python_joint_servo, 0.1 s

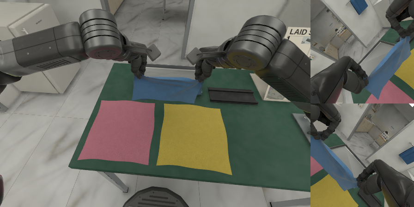R joints 74 36 -54 121 49 -96 52, 474 -104 197, 13 0 -99, 96 26 12, 0, tips 16 36 123, 24 46 124, 6 44 123, -10 43 56, -22 42 51. L joints 93 42 -77 120 57 -83 62, 478 98 197, 12 0 -99, -96 26 -12, 0, tips 18 -30 123, 22 -44 123, 5 -41 122, -10 -43 56, -22 -42 51. Torso joints 282. Base. Head 6 49. Camera 94 8 516, 62 6 -78, 10 -100 0
right.servo_j([1.292, 0.633, -0.939, 2.119, 0.859, -1.678, 0.900])
right.gripper.move(0.000)
right.move_thumb(0.016, 0.036, 0.123)
right.move_index(0.024, 0.046, 0.124)
right.move_middle(0.006, 0.044, 0.123)
right.move_ring(-0.010, 0.043, 0.056)
right.move_little(-0.022, 0.042, 0.051)
left.servo_j([1.623, 0.728, -1.336, 2.098, 1.001, -1.441, 1.082])
left.gripper.move(0.000)
left.move_thumb(0.018, -0.030, 0.123)
left.move_index(0.022, -0.044, 0.123)
left.move_middle(0.005, -0.041, 0.122)
left.move_ring(-0.010, -0.043, 0.056)
left.move_little(-0.022, -0.042, 0.051)
torso.move(0.282)
base.move(0.000, 0.000, 0.000)
head.move(0.098, 0.850)

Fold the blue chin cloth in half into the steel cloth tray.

right.servo_j([1.294, 0.620, -0.944, 2.054, 0.844, -1.641, 0.860])
right.move_thumb(0.020, 0.068, 0.107)
right.move_index(0.018, 0.032, 0.117)
right.move_middle(0.004, 0.031, 0.115)
right.move_ring(-0.011, 0.043, 0.056)
left.servo_j([1.619, 0.706, -1.340, 2.034, 0.984, -1.416, 1.044])
left.move_thumb(0.019, -0.061, 0.110)
left.move_index(0.018, -0.031, 0.116)
left.move_middle(0.004, -0.031, 0.115)
left.move_ring(-0.011, -0.043, 0.056)
head.move(0.101, 0.849)
